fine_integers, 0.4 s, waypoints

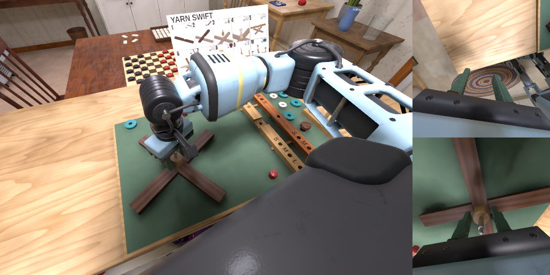R 451 -93 855, 0 0 -100, -38 93 0, 46. L 415 354 1025, 0 0 -100, -63 -77 0, 50. Base. Head -30 51. Camera 192 -38 1266, 54 -32 -78, -51 -86 0
45093,-9266,85549,6065,-30818,51,4575,41538,35422,102529,-29586,10556,4,5043,0,0,0,-5296,8960

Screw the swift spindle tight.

45084,-9260,85567,18689,-25259,58,4574,41557,35407,102546,-29610,10583,58,5044,-6,-2,1,-5291,8957
